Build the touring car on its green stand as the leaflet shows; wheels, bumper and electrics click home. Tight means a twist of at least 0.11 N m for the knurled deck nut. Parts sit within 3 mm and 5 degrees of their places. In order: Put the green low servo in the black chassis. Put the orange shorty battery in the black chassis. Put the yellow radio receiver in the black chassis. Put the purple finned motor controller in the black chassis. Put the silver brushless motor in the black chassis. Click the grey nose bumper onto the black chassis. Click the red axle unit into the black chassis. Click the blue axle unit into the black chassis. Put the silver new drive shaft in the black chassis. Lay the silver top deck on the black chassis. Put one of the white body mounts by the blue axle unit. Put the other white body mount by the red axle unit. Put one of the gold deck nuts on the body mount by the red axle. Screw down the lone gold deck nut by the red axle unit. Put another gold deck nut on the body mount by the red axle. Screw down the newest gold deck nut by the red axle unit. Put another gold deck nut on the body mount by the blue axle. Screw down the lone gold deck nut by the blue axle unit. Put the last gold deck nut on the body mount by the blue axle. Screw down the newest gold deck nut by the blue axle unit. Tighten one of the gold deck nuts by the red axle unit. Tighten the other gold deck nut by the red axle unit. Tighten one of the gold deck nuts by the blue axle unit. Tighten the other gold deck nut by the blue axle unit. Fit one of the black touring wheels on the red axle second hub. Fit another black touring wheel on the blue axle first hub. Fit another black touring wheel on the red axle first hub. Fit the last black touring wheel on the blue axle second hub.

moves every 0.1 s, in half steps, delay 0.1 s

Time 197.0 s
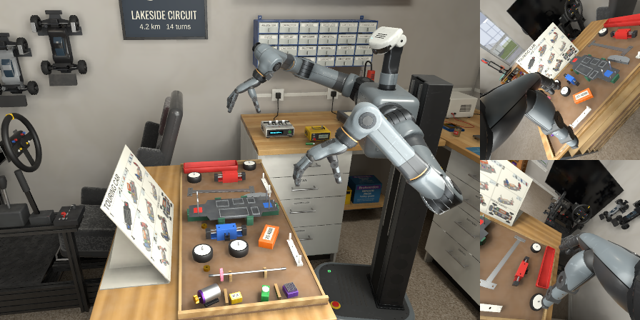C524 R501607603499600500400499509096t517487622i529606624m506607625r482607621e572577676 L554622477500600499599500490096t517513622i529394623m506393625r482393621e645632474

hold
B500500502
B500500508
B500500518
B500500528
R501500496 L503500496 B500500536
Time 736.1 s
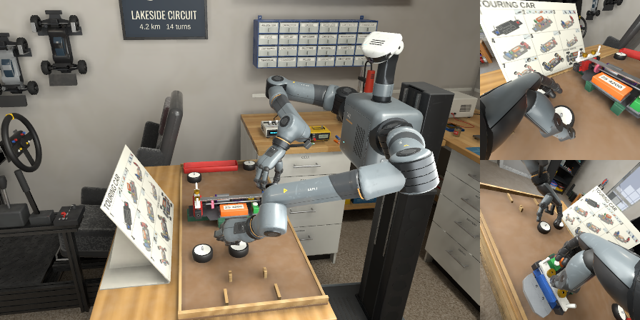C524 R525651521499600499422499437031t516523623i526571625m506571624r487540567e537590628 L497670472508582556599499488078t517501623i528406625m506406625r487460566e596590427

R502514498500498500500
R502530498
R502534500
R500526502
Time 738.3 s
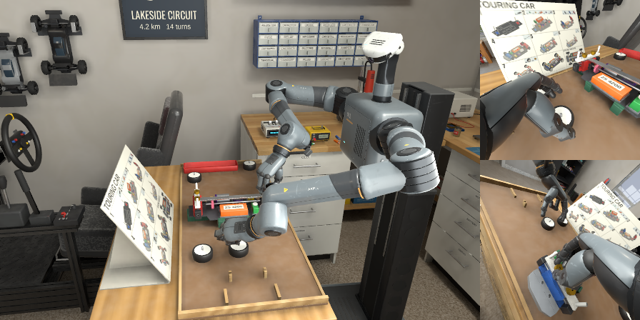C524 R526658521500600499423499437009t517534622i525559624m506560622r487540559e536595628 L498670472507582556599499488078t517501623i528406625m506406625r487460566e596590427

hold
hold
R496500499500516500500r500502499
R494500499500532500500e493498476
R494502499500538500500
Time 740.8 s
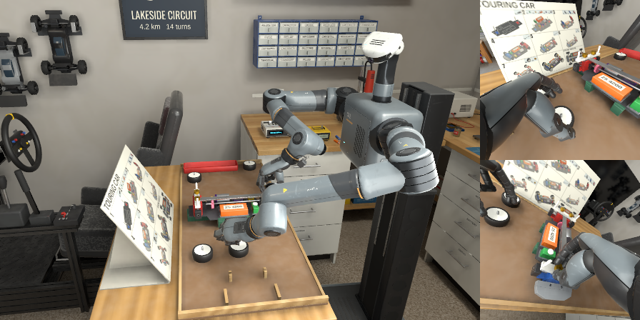C524 R525658521500600499401500514009t516534622i525559623m506560623r486543556e532599608 L497670472508582556599499488078t517501623i528406625m506406625r487460566e595590427

R496502501502512500500t507524490i499490496m500490495
R496502501502490500500t502508498i500497499m500496499
R496502501500468500500t500499500i500501500m500501500
R498500502500472500500t500499500i500502500
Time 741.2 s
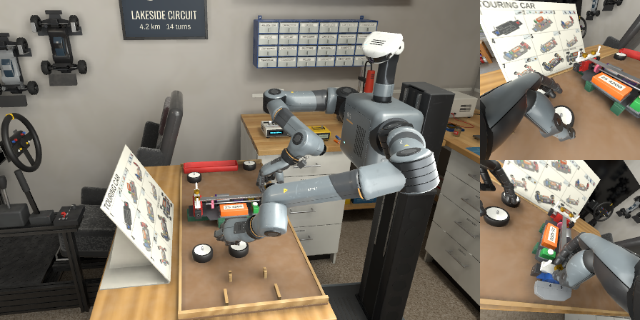C524 R525658521500600499401500511010t516533623i525559623m506560623r486543556e532599607 L497670472507582556599499488078t517501623i528406625m506406625r487460566e595590427

R498500502t500499499i500502500m500502500
Rt500499499i500502500m500503500
Rt500495500i501506501m500507501r500499502
Rt500492501i501508501m500507501r500499505
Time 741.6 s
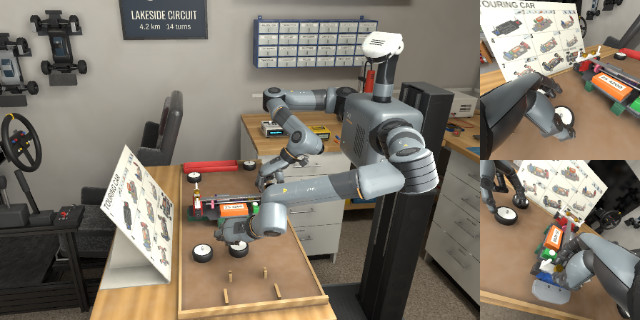C524 R525658521500600500400500502016t516530622i525561623m506563623r486543556e533599611 L497670472508582556599499488078t517501623i528406625m506406625r487460566e595590427

Rt501492501i501507501m500506501r500499505
Rt500496501i500505501r500499505
Rr500499505
R500496500t500501500r500499504
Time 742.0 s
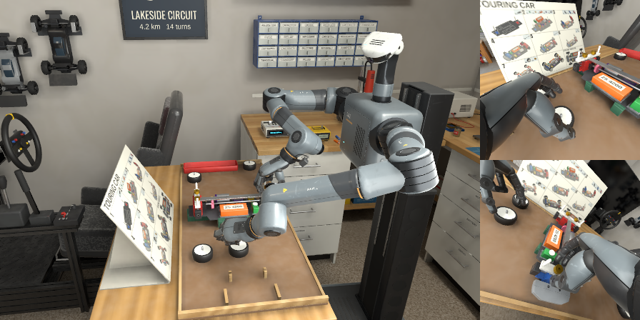C524 R525658521500600499400500502031t517522623i526570625m506570624r487542562e533599611 L497670472508582556599499488078t517501623i528406625m506406625r487460566e595590427

R500484500r500499504
R502472500e500482502
R502460502500498500500e501476506
R500454502500492500500e501476516
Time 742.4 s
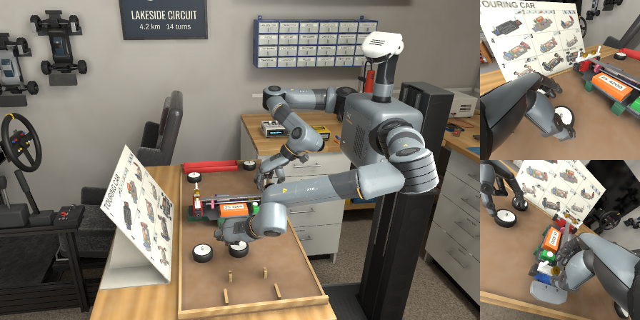C524 R525654521500600499400500502030t517523623i526570625m506570624r487540567e533597611 L497670472508582556599499488078t517501623i528406625m506406625r487460566e595590427

R498466508500478500500e503480533
R497480516500464500500
R497492526500448500500
R496496530498436498500
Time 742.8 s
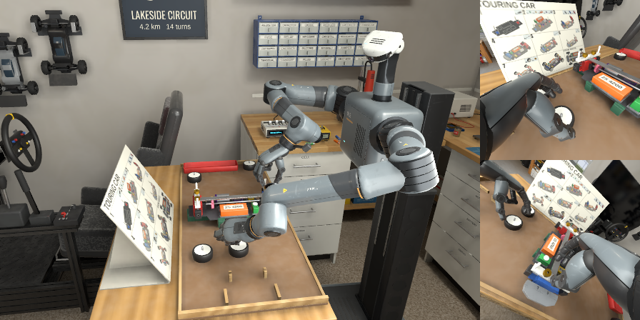C524 R524648523499600500402499482030t517523623i526570625m506570624r487540567e534593617 L497670472508582557599499488078t517501623i528406625m506406625r487460566e595590427

R496498532498432498500
R496502532498432500500e537490589
R496506528498436500500e536492573
R497508524500446500500e530496555
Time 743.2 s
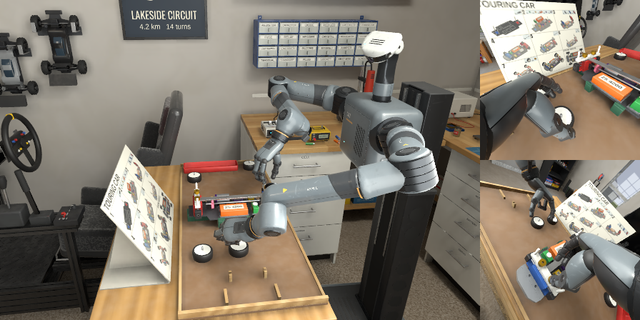C524 R523648530499600499423499437030t517523623i526570625m506570624r487540567e540592636 L497670472508582556599499488078t517501623i528406625m506406625r487460566e595590427

R497514516500464500500e518500532
R498518508498480500500e509506514
R499512504
R500504502500498500500
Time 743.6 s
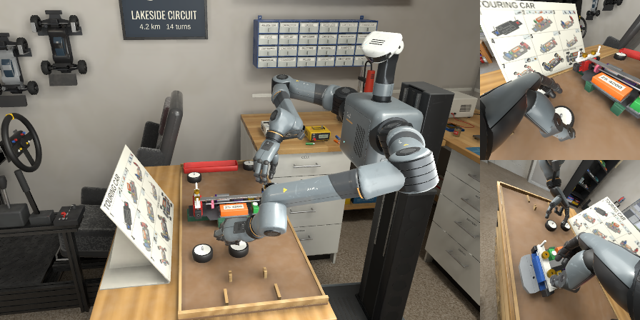C524 R523651533499600499440499420030t517523623i526570625m506570624r487540567e544592644 L497670472508582556599499488078t517501623i528406625m506406625r487460566e595590427

hold
hold
R500514500
R500528500
R500532500
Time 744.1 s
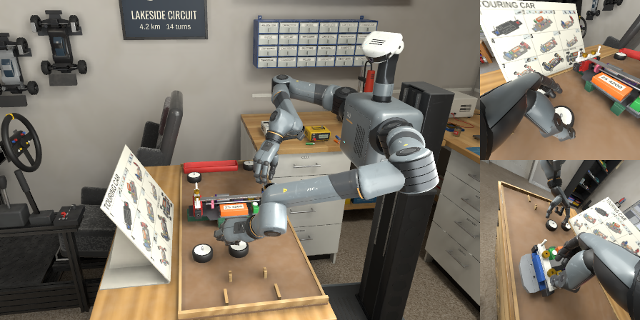C524 R523652533499600499440499420030t517523623i526570625m506570624r487540567e544592644 L497670472508582556599499488078t517501623i528406625m506406625r487460566e595590427

R500528500
hold
R500504500
hold
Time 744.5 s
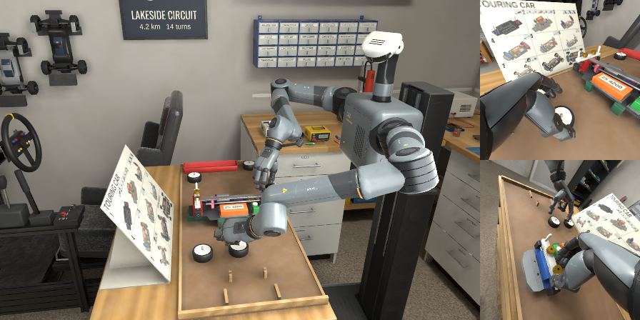C524 R523657533499600499440499420030t517523623i526570625m506570624r487540567e544596644 L497670472508582556599499488078t517501623i528406625m506406625r487460566e595590427

Ri500499499
R500502500t501509499i500494499m500496499r500500499
Rt500502500i500497500m500499500r500499500
Rt501507499i500497500m500497500r500500499
Rt501518495i499492498m500491498r500500498
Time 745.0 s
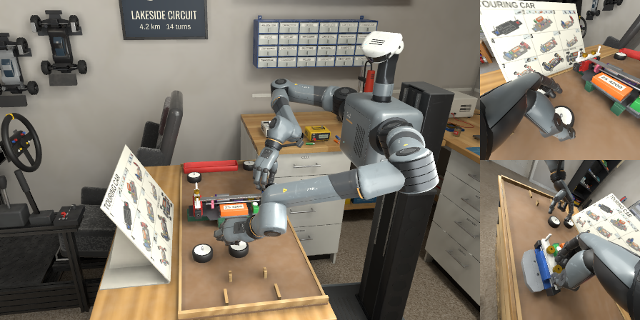C524 R523658533499600499440499420023t517527623i525566624m506568624r487540566e544596644 L497670472508582556599499488078t517501623i528406625m506406625r487460566e595590427

Rt503528490i499486496m500486495r500500497
Rt502524492i499489497m500489496r500500497
Rt502521492m500495498r500500497
Rt501513495i500495498m500499499r500500497
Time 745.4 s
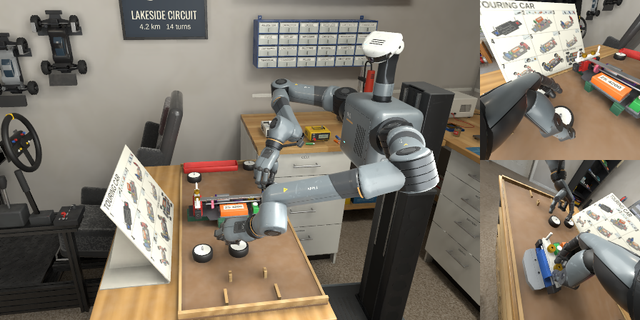C524 R523658534500600499440499420010t518534622i525561623m506560622r487540563e544597644 L497670472508582556599499488078t517501623i528406625m506406625r487460566e595590427

Rt502521491i499491497m500496498r500500497
R496500497t502520492i499492497r500500497
Rt503525489i499490496m500493497
Rt503526489i499489496r500501497
Rt504530487i499485495m500489496
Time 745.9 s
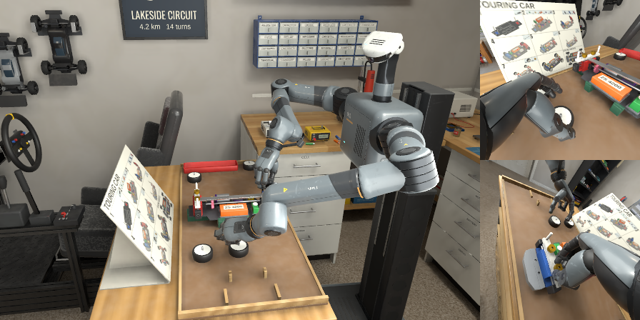C524 R523658534500600499440499420009t517534622i525561623m506560621r487540559e544597644 L497670472507582556599499488078t517501623i528406625m506406625r487460566e595590427

hold
Rr500501499
hold
Rr500502499
R496500497500508500500
R496500497500524500500
